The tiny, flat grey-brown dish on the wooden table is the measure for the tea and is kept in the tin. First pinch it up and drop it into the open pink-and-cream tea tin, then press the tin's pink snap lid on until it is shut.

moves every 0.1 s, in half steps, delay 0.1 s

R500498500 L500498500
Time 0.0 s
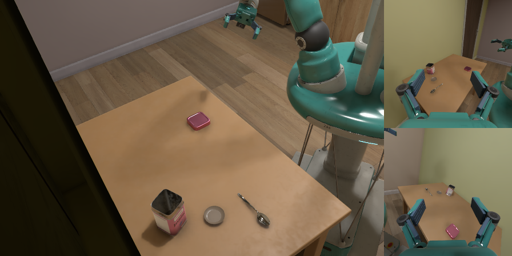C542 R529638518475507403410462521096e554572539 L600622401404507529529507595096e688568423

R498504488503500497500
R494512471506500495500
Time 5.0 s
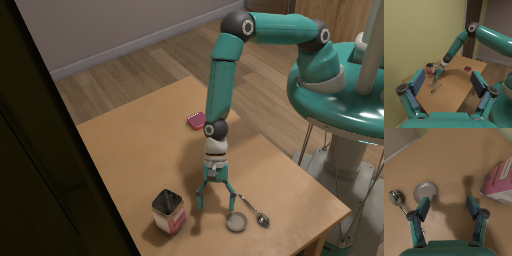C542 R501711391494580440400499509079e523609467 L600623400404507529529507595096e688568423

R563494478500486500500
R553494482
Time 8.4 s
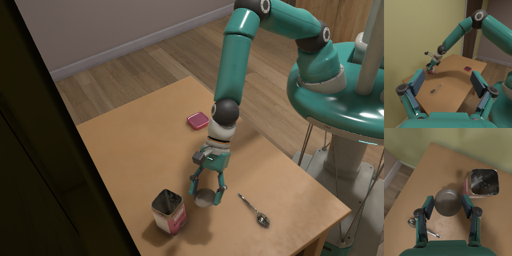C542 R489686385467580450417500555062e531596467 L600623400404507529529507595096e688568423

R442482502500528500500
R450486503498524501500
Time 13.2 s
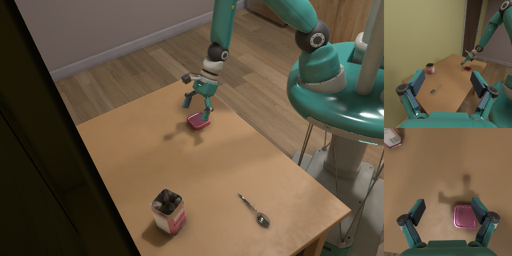C542 R485698484456581462440505580096e530583519 L600622400404507529529507595096e688568423

R514556572505510503500
R511552556505508503500
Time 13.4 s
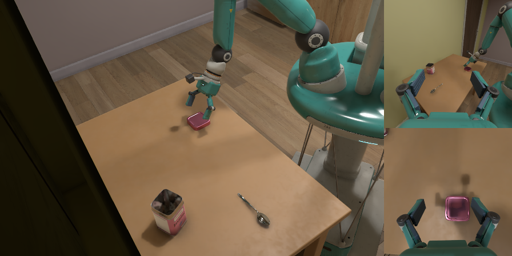C542 R486704492453581465443503582096e526587523 L600622401404507529529507595096e688568423

R508540540504506502500
R506526526503504500500
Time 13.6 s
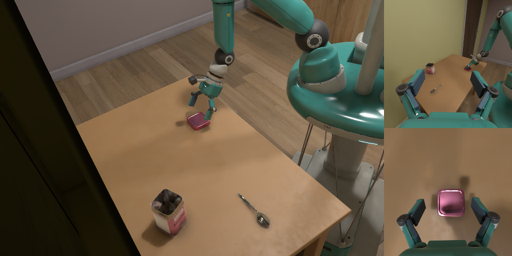C542 R487709497452581467445501584096e524591525 L600622400404507529529507595096e688568423

R503512513
hold
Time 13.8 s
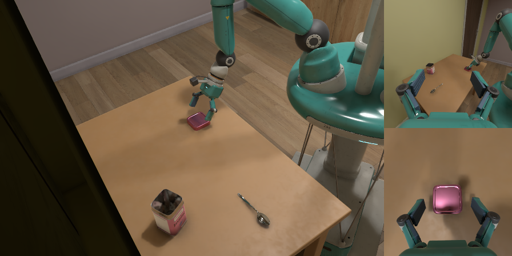C542 R487711498452582468446500584096e523592526 L600622401404507529529507595096e688568423

hold
hold
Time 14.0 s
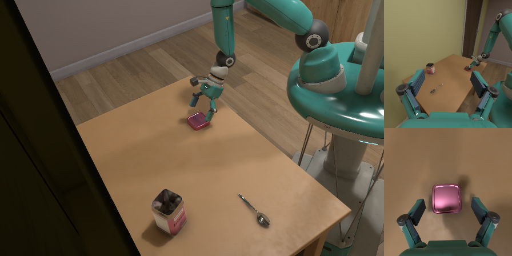C542 R487711498452582468446500584096e523592526 L600622400404507529529507595096e688568423

R495512494500502500500
R490526488
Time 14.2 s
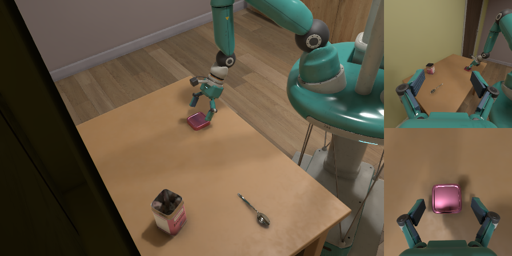C542 R487712498451582469446500584096e522593525 L600622401404507529529507595096e688568423

R490530488
R495522491
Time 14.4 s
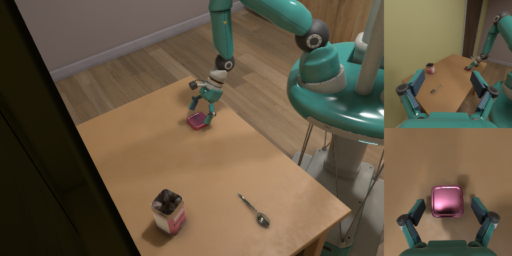C542 R486716496452582469446500584096e519597524 L600623400404507529529507595096e688568423

R499512496
R500502500
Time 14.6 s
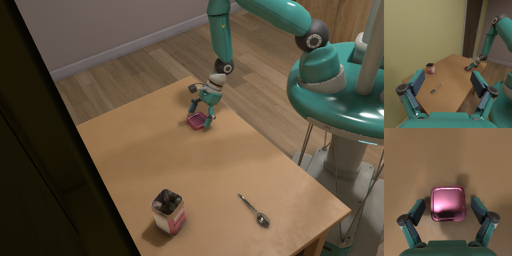C542 R486717496451582469446500584096e518599524 L600622400404507529529507595096e688568423

hold
R501498502502502499468
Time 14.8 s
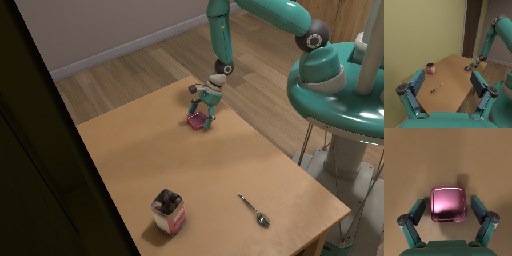C542 R485717496451582469446500584096e518599524 L600622400404507529529507595096e688568423

hold
R500498500500500500500
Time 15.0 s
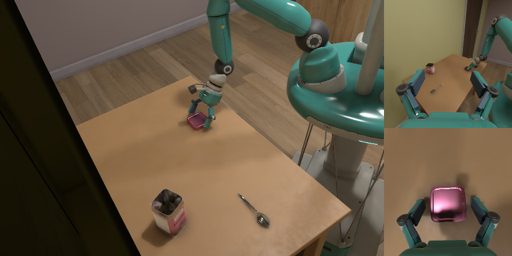C542 R486718496452582470447500585095e518599524 L600622400404507529529507595096e688568423

hold
hold
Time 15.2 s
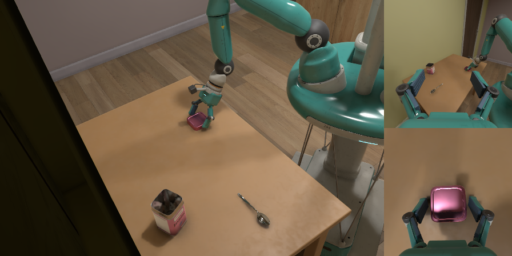C542 R486718496451582469447500585079e518599524 L600622400404507529529507595096e688568423

hold
hold
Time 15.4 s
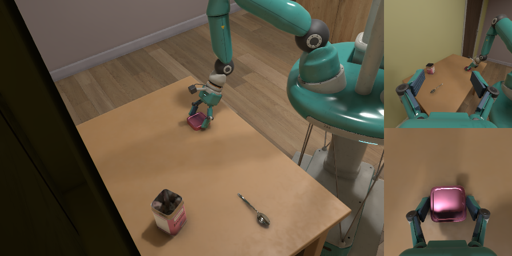C542 R486718496451582469447500585079e518599524 L600622400404507529529507595096e688568423

hold
hold
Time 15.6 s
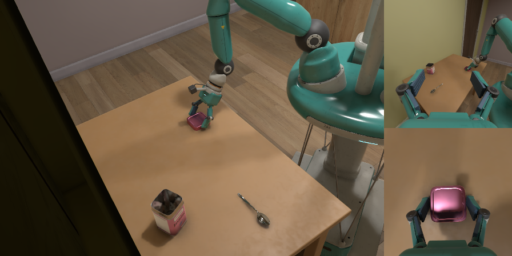C542 R486717496451582469447500585078e518599524 L600622400404507529529507595096e688568423

hold
R499478493501498502500
R497454481501496502500
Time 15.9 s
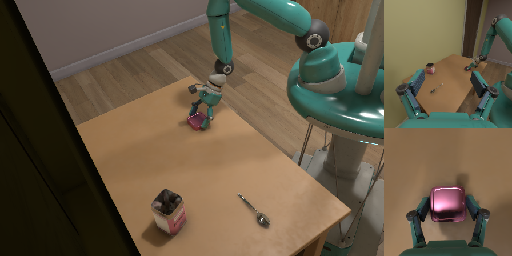C542 R486717496452582469447500585078e518597524 L600623400404507529529507595096e688568423

R494430465501492502500
R491418450500488500500
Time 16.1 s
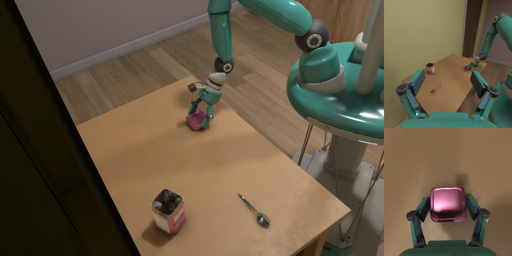C542 R485712493452582469445499584078e523591522 L600622400404507529529507595096e688568423

R489418431500486500500
R485426418500484500500
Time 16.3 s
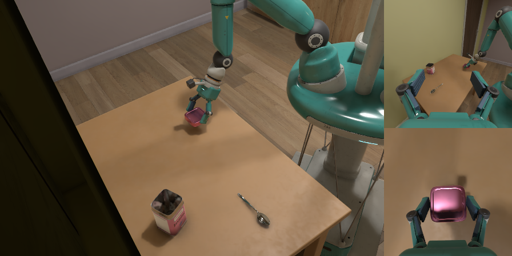C542 R484703487453582467441499581078e528584519 L600622400404507529529507595096e688568423

R483438409499484498500
R483448402496484498500
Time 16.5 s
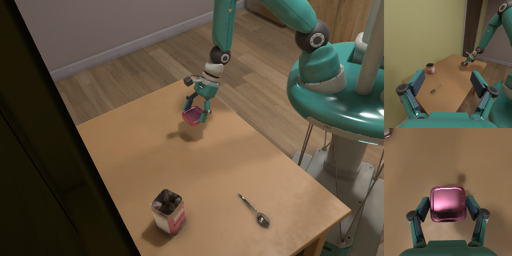C542 R483695478455582465437499577078e531581515 L600623400404507529529507595096e688568423

R482460395496484498500
R482470392496484498500
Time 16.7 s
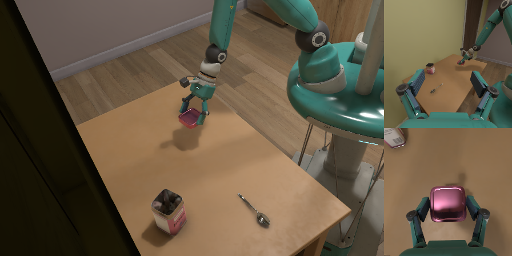C542 R481690467458582461432500574078e532580511 L600622400404507529529507595096e688568423

R482480389496484498500
R482486389496486498500
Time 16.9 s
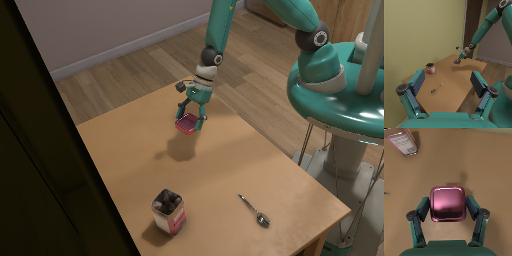C542 R478688456461582458428502570078e531581506 L600622400404507528529507595096e688568423

R483490391497488497500
R483492394499488498500
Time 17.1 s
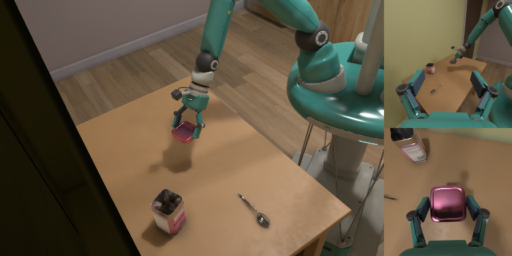C542 R476687444464582455425503566078e528584501 L600622400404507528529507595096e688568423

R482492392498488501500
R482492392500490503500
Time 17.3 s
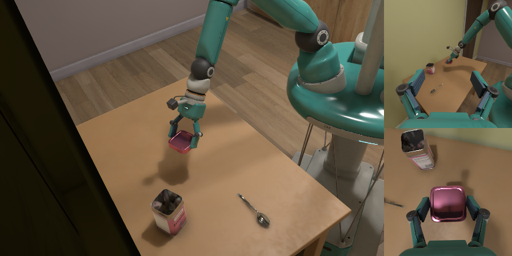C542 R474686432466582454422503563078e527587494 L600623400404507528529507595096e688568423

R482490392500490503500
R480490393500490503500
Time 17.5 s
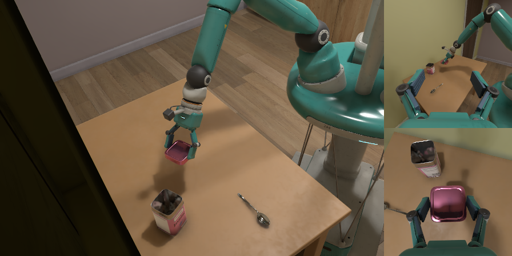C542 R473686420468582453420503560078e525590487 L600622400404507528529507595096e688568423

R482492405500492503500
R487492419501494504500
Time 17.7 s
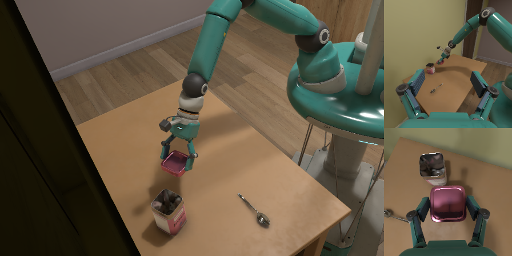C542 R470685409469582452418502557078e524595481 L600623400404507528529507595096e688568423

R489492441
R492494460500498503500
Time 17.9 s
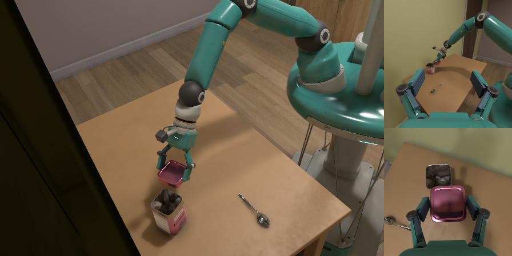C542 R469684401469582452417500555078e524598476 L600623400404507528529507595096e688568423

R496496480
hold
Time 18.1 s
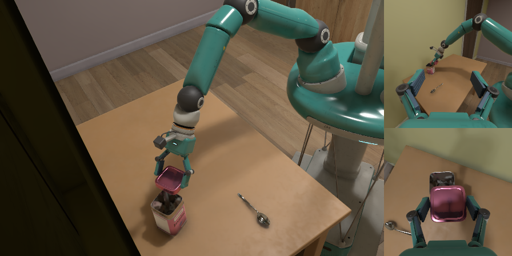C542 R468684397468582452416500555078e524599474 L600623400404507529529507595096e688568423

hold
hold
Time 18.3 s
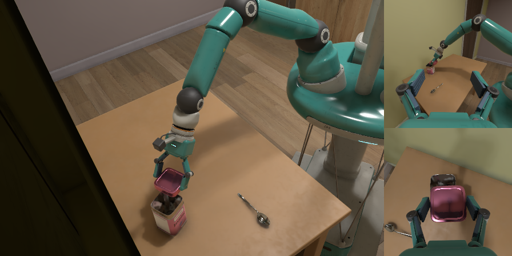C542 R468684397468582452416500555078e524599474 L600623400404507529529507595096e688568423

R496500480508500501500
R491504458515500503500
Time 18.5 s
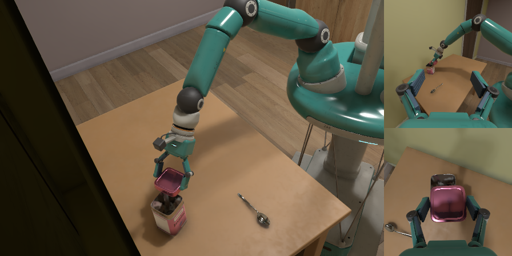C542 R468684397468582452416499555078e524601473 L600622400404507529529507595096e688568423

R489510447520502504500
R489514449518502506500
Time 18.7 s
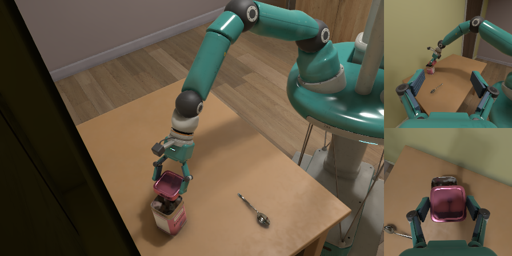C542 R467685391468585458416495554078e525606466 L600623400404507529529507595096e688568423

R492514460514500504500
R495512473510500502500
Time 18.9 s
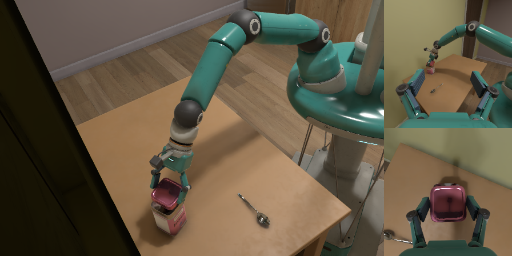C542 R466687386466587464417490554078e526612460 L600623400404507529529507595096e688568423

R496508493
R498504507
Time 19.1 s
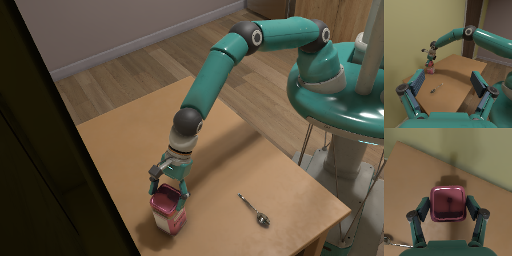C542 R465688383466588466417488554078e526615458 L600623400404507529529507595096e688568423

R497500515
R497500515
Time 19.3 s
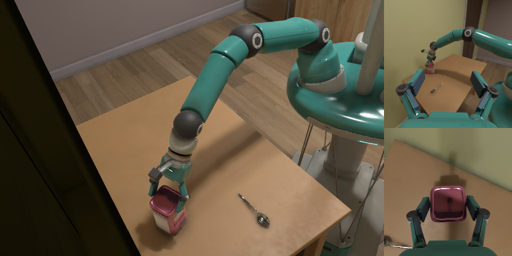C542 R465689385465588466417488554078e526614459 L600622400404507529529507595096e688568423

R498502510497500500500
R499506508493500498500
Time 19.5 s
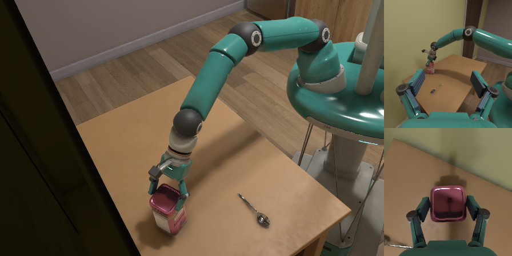C542 R465689386465587466417488554078e525613460 L600623400404507529529507595096e688568423

R500508506485500497500
R500510506480500496500
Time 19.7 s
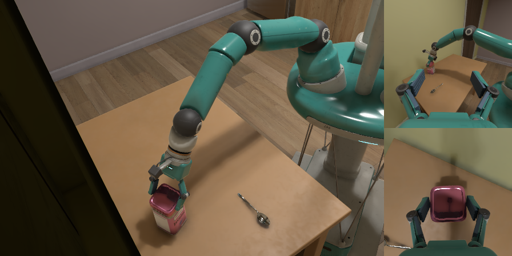C542 R465690386466586463417491554078e524612462 L600623400404507529529507595096e688568423

R500510503480500496500
R500510503485500497500
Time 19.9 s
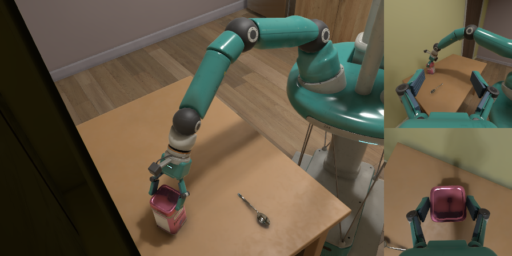C542 R465692387468583455417497555078e523612464 L600623400404507529529507595096e688568423

R501512502
R501516502
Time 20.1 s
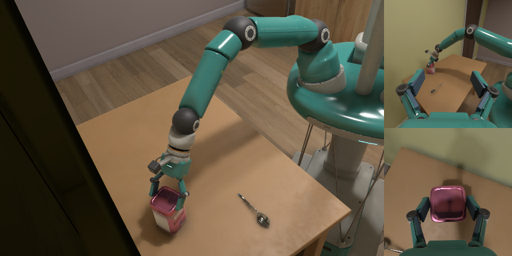C542 R465693387468582452417500555078e522612465 L600623400404507529529507595096e688568423

R501522502
R501530502
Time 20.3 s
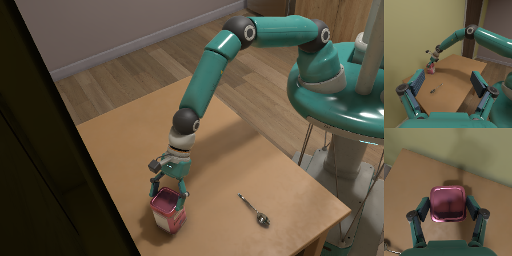C542 R465693387467581451417500555079e522612465 L600622401404507529529507595096e688568423

hold
R501530502
